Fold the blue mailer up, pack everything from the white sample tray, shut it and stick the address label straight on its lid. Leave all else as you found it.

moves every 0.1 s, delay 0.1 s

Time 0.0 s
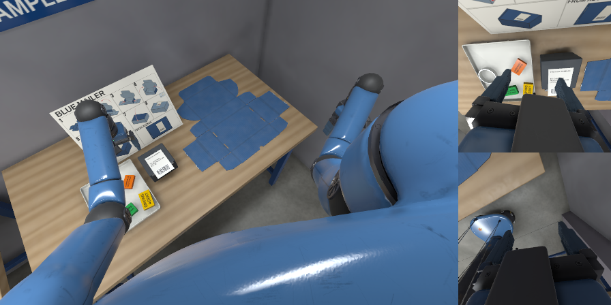C561 R610683378500600500592500539094e570639311 L400682352500600500592500539094e427636278 E476561

hold
R487501491500494500500
R466504478501486500500
R453505470502481499500
R450505467502479499500
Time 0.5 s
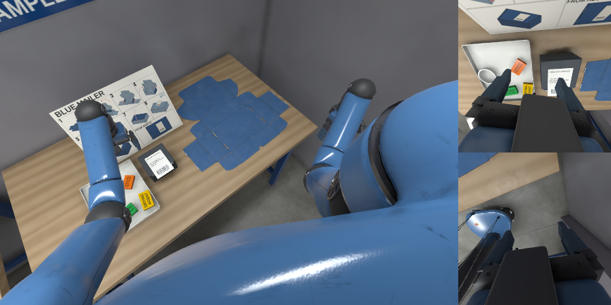C561 R598684370501600502584499555094e561646301 L400682352500600500592500539094e426635277 E476561

R450505467501478500500
R451506468501479500500
R451507468501479500500
R451506468501479500500
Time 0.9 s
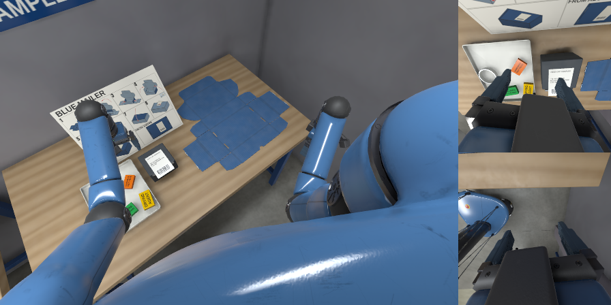C561 R576687356501600504561496579094e549653283 L401682352500600500592500539094e427635278 E476561

R451506468501479500500
R450506468501479500500
R450506468501479500500
R451505468501479500500
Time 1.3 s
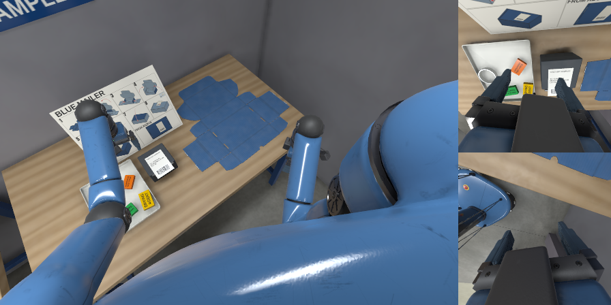C561 R554689342501600506533494594094e543654263 L401682352500600500592500539094e427635278 E476561

R451506468501479500500
R450506468501478501500
R450506468501478501500
R450506468501479500500
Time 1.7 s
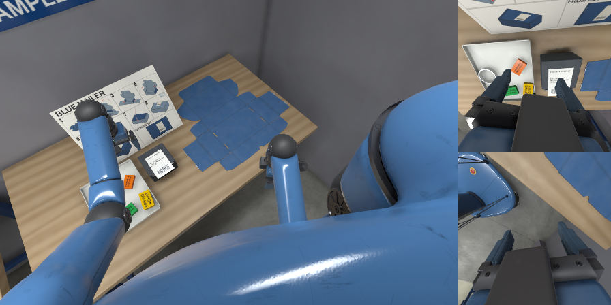C561 R532691328499600508501492600094e548651248 L401682352500600500592500539094e427635278 E476561

R450506468501479500500
R450506468501479501500
R450506468501479501500
R450506468501479501500
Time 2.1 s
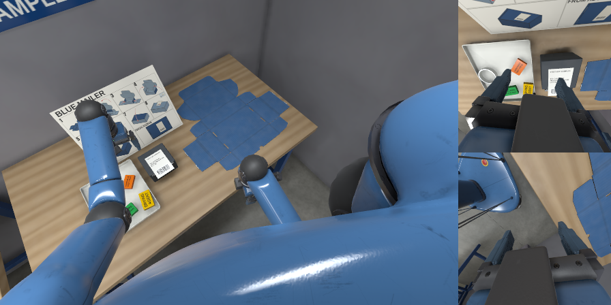C561 R510694315498600509469490595094e560650248 L400682352500600500592500539094e427635278 E476561

R463504476500484501500
R483502490
R495501498
hold
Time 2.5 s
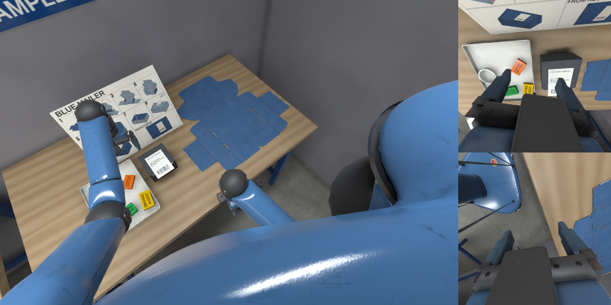C561 R500695308496599509456490589094e563650252 L401682352500600500592500539094e427635278 E476561

hold
B501498501
B503491503
B505483506
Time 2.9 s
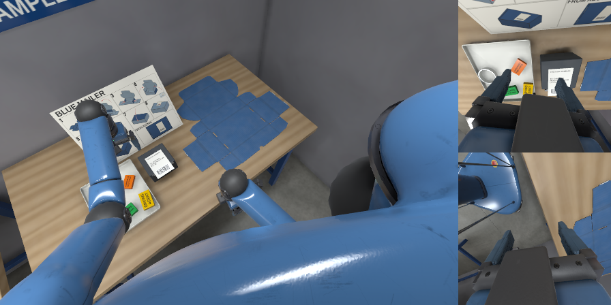C561 R501695309496599509456490589094e564650253 L401682353500600500592500539094e428636279 E476561

B508474509
B511466511
B513459513
B515453516
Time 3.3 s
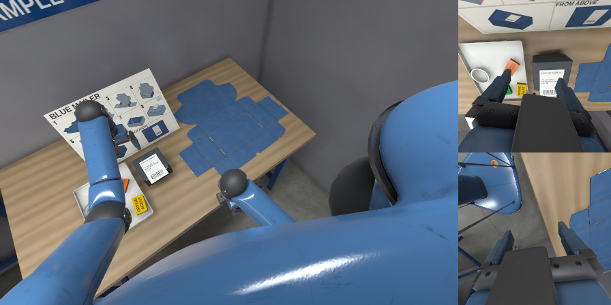C561 R500695309496599509456490589094e563650252 L401682353500600500592500539094e427636278 E476561

B517447518
B518443519
B520440521
B521437522
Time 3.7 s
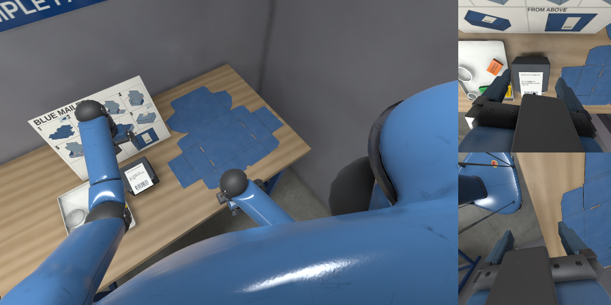C561 R500695309495599509456490589094e563650253 L401682353500600500592500539094e427636278 E476561

B521435522
B521435522
B521437521
B520439520
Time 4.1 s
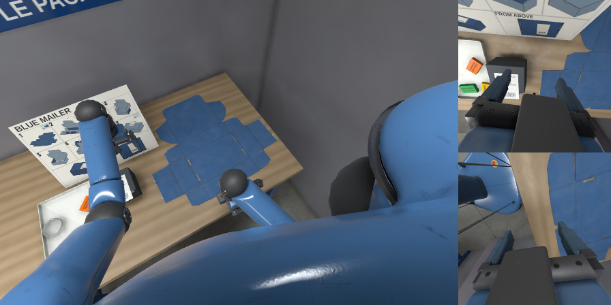C561 R500695308495599509456490589094e562650252 L400682352500600500592500539094e426635278 E476561

R499499499 B519442520
B517447519
B515451517
B513457514
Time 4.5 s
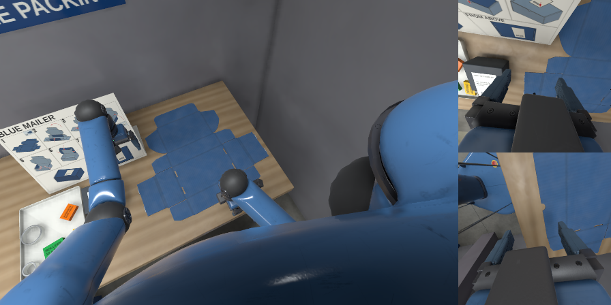C561 R500695308495599509456490589094e563650251 L400682352500600500592500539094e426635277 E476561

B512465512
B509473509
B506480506
B503489504
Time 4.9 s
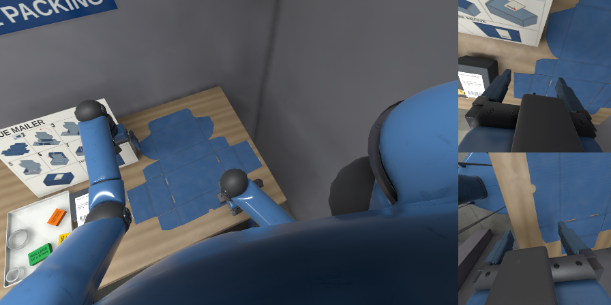C561 R500695308495600509456490589094e562650251 L400682352500600500592500539094e426635277 E476561

hold
hold
hold
hold
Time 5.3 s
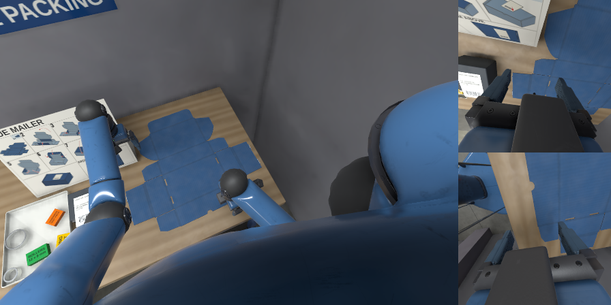C561 R501695308495599509456490589094e563650253 L401682353500600500592500539094e427635278 E476561

hold
hold
hold
hold
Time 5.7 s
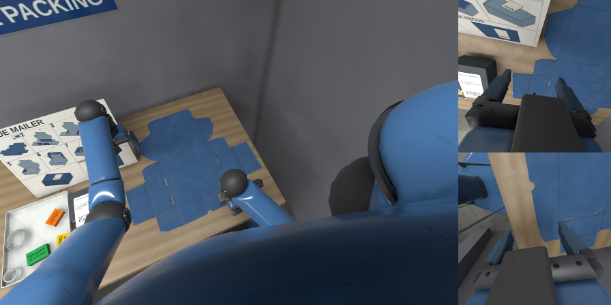C561 R500695308495599509456490589094e563650252 L400682352500600500592500539094e426635277 E476561

hold
E501500
E514500
E540500
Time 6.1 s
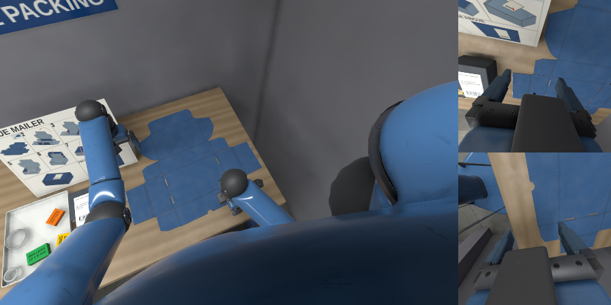C561 R501695308496599509458490590094e563650251 L402682354500600500593500538094e427636279 E477561

E567500
E579500
E568500
E542500
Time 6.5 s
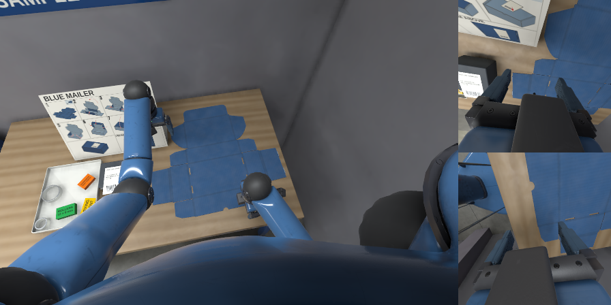C561 R522695304498599510486490598094e565650232 L441682377500600500600500509094e443635298 E494561

hold
hold
hold
hold
hold
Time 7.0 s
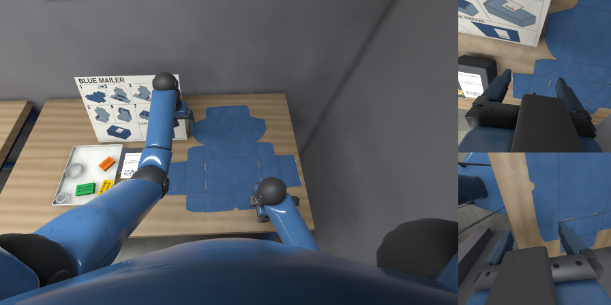C561 R527695303499599510493490599094e564650227 L451682381500600500600500502094e447635302 E498561

hold
R502499498500501500460 L520505482501499500500
R503498496500501500460 L540511465503499500500
R503499496501501500460 L548513458504499500500
L548512457504499500500
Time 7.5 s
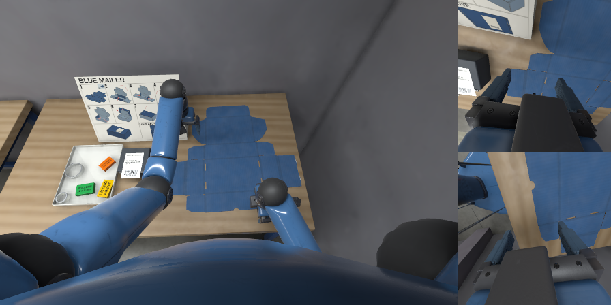C561 R528695301499599510494490599089e566650225 L462685371500600503600500503094e452643288 E498561

R500499499500500500460 L547512458503499500500
R499499500500500500460 L546513459503499500500
R499500501500500500460 L546514460503499500500
R500500501500500500460 L543513462502499500500
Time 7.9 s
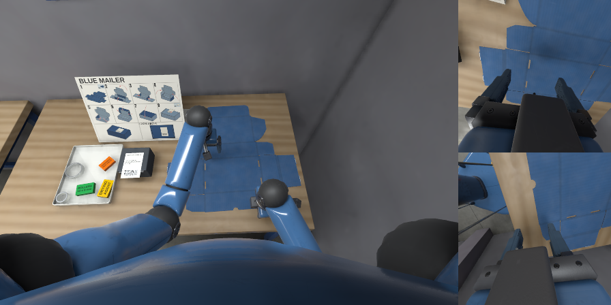C561 R528695302499599511494489599051e565650226 L482691352499600509600500505094e455650272 E498561

R500500500500500500460 L527507476
R500500499500500500471 L509502492500500499500
R500500500 L501500500500500499500
hold
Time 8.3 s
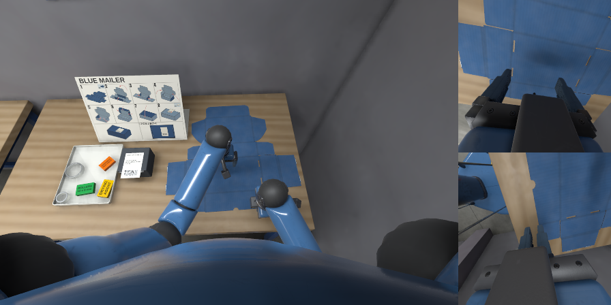C561 R528695302499599511494489599000e565650226 L492693344499599510600500506094e456651268 E498561

hold
hold
hold
hold
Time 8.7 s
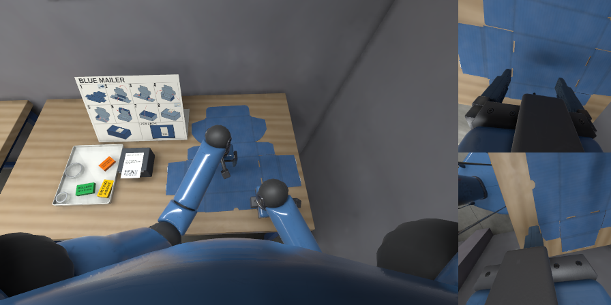C561 R528695302499599511494489599000e565650226 L492694344499599510600500506094e456651268 E498561

hold
R499520499496500499500 L500520503498500500500
R498540499493500499500 L501540505495500500500
R498544500493500500500 L501545506495500500500
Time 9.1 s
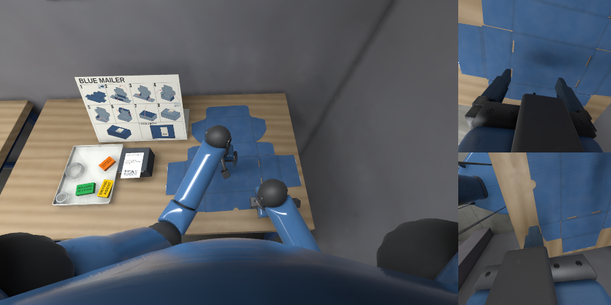C561 R528701302500600507494493600000e564651228 L492700345499600508600500506094e457650271 E498561

R498539501495500500500 L500540506496500499500
R499532501497500500500 L500533504496500499500
R500526501 L500526503497500500500
R500517501 L500519501
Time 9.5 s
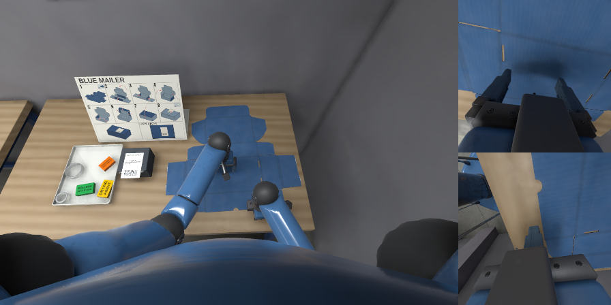C561 R527718301500600500494500600000e562651230 L492717347500600500600500506094e459648275 E498561

R500509502 L500513500
L500510499
L500513499
L500514499
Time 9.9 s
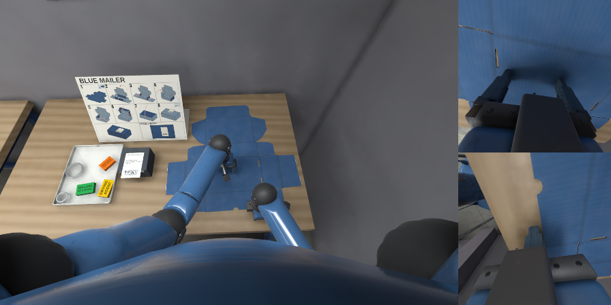C561 R527721303500600500494500600000e562652232 L492720348500600501600500506094e459648278 E498561

hold
hold
R499501509
R499501516
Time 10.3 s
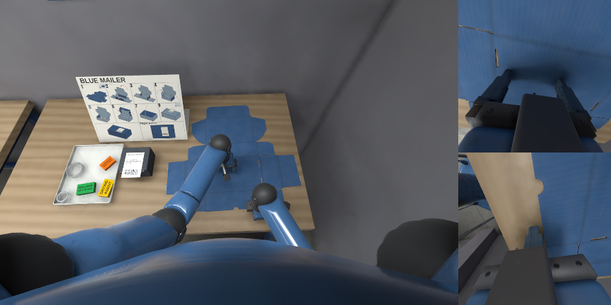C561 R527721303500600500494500600000e561652233 L492720349500600501600500506094e459648278 E498561

R500501514
hold
R500500508
R500498508
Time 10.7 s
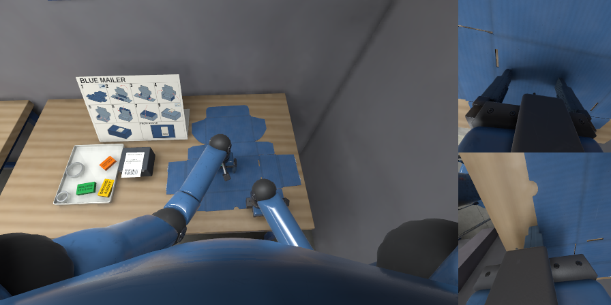C561 R527721306500600499494501600000e560652236 L493720349500600501600500506094e459648279 E498561

R500496508
R499493507
R499489507
R498487508
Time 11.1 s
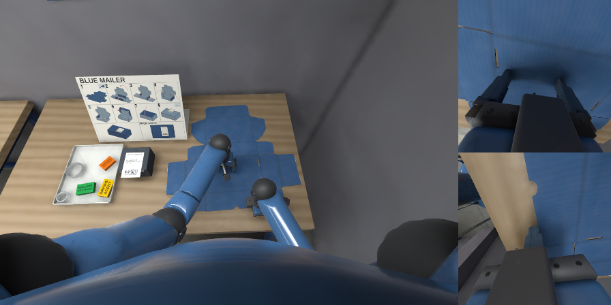C561 R527719306500600499494501600000e560652235 L492720349500600501600500506094e459648278 E498561

R498486509
R498483511
R498482514
R498482516
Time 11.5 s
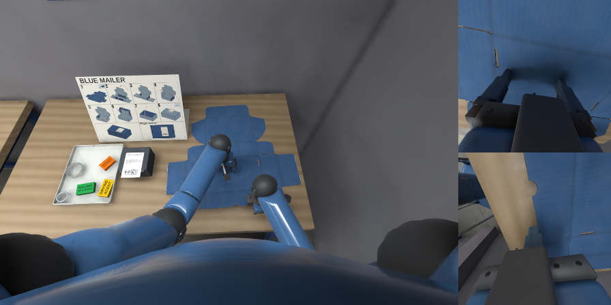C561 R527713308501600499494501600000e559653237 L492720349500600501600500506094e459648278 E498561

R498484519
R498486521
R497492525
R497498529
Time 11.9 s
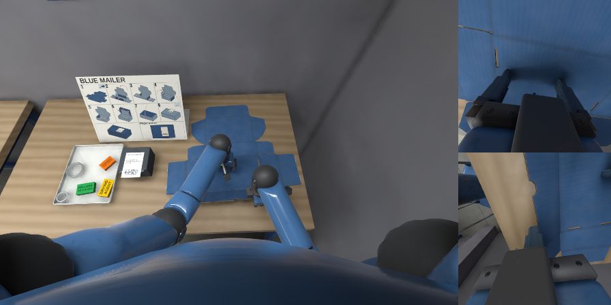C561 R527706313501600499494501600000e556654243 L492720349500600501600500507094e459648279 E498561

R497502534
R497505537
R498506534 L499514498
R499507529
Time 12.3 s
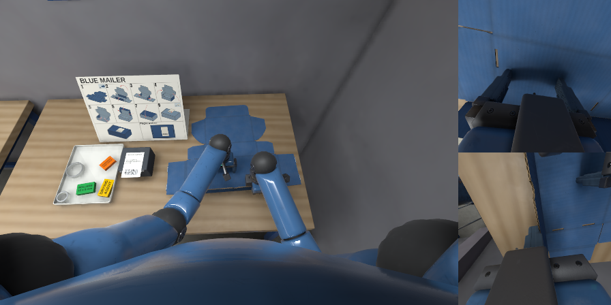C561 R526706325500600499494501600000e552654253 L493720349500600501600500506094e459648278 E498561

R499510525
R499514523
R499518520
R500518516500501500500
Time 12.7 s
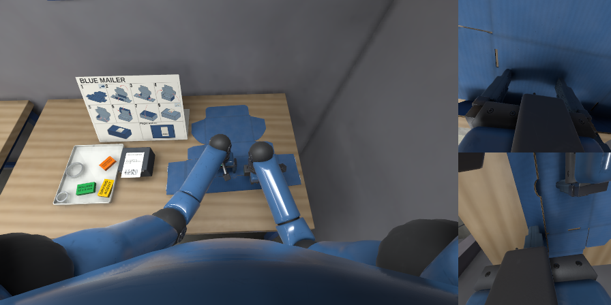C561 R525710335500600500494500600000e550653261 L493720349500600501600500506094e459648278 E498561

R503504506500507502500
R508490497500514503500
R513479490499517504500
R516474482499516504500
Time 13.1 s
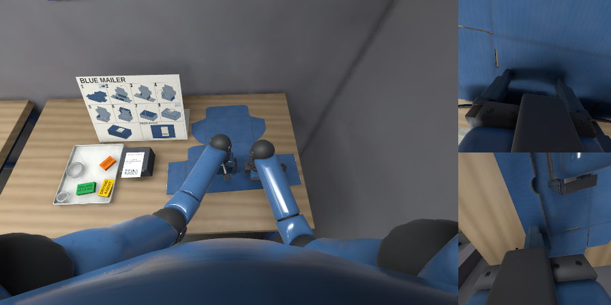C561 R527708335496600500507501600000e551654258 L493720349500600501600500507094e459648278 E498561

R521476473499510502500
R526482466500504501500
R529496465500502500500
R531509469
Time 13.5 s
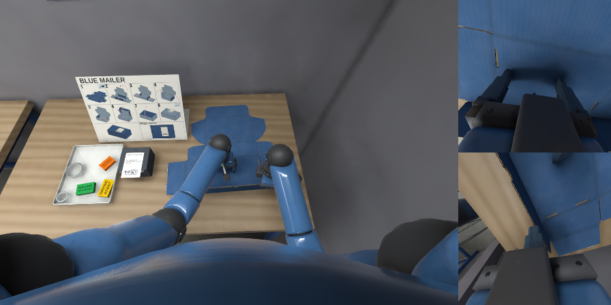C561 R536699321493600501520501598000e554654242 L492720349500600501600500507094e459648278 E498561

R533519486
R532523505499501500500
R523515519499506499500
R512504527499512499500
